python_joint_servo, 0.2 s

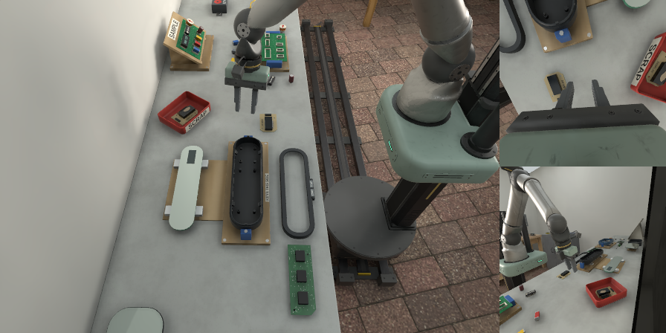R joints -12 31 -17 105 30 47 77, 554 39 58, 5 22 -97, 98 -18 1, 34. Torso joints 506. Camera 533 724 709, 1 -59 -81, -100 -2 0
arm.servo_j([-0.212, 0.546, -0.297, 1.834, 0.530, 0.815, 1.339])
arm.gripper.move(0.034)
torso.move(0.506)

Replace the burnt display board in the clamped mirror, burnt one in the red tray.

arm.servo_j([-0.325, 0.492, -0.350, 1.930, 0.389, 0.771, 1.390])
